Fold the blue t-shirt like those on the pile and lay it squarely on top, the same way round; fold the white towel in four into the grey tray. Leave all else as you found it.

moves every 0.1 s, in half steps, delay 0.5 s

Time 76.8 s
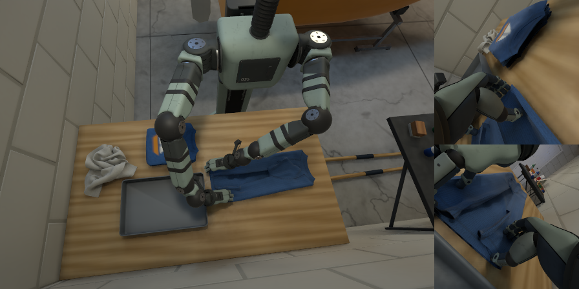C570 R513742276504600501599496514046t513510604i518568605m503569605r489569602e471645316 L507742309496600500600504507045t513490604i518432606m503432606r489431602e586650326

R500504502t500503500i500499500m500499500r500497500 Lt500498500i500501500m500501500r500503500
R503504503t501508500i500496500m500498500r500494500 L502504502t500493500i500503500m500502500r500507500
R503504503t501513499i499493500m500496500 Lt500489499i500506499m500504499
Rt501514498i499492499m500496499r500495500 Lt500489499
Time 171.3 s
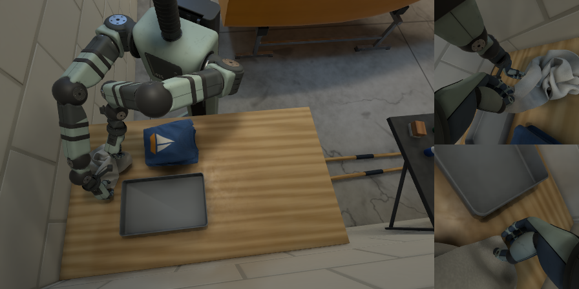C570 R388742286489590542522544413025t513523603i517559604m503561604r490559602e393643343 L409704315501600500540499592000t513462602i518451604m503450604r489453602e466616321

R501500504i500495499r500497500
Rt500506499i500495499m500496500r500496500
Rt500506498i500494498r500496500
R502500502t501506498m500497500
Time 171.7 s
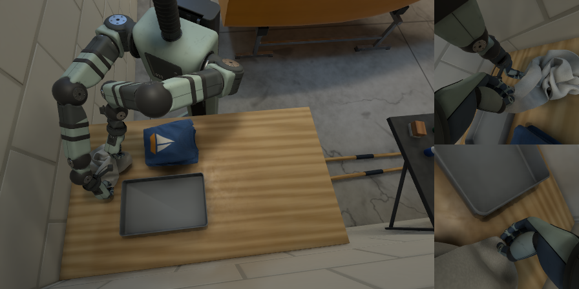C570 R388742286489590542522544413009t514532601i517552603m503556604r490555602e393643343 L409704315501600500540499592000t513462602i518451604m503450604r489453602e466616321

R503500503t501507497i500493498m500497499r500497500
hold
Rr500498500
Rt500508497i499493498m500498500
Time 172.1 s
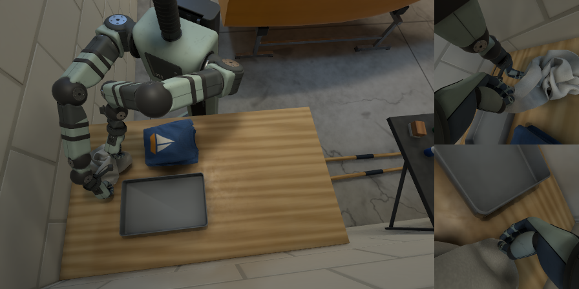C570 R388743286489590542522544413003t514535601i517550604m503552604r490551602e392643343 L409704315501600500540499592000t513462602i518451604m503450604r489453602e466616321

R501498504
Rr500499500
Rt501509497i499492498m500498500
R502498502r500498500
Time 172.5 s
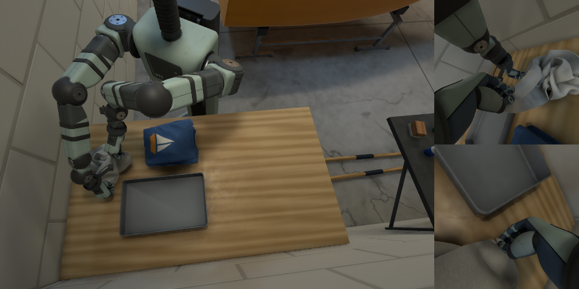C570 R388743287489590542522544413000t514536602i518549604m503549603r490547602e392643343 L409704315501600500540499592000t513462602i518451604m503450604r489453602e466616321

Ri500491497m500498499
Rt501510496i500491497m500497499r500498500
Rt501511496
hold
R501490504498502500500i499491497 L502498500
R495472507496504499500r500499500 L504494499500502502500
R492460510493504497500i499490497m501497499 L505492497
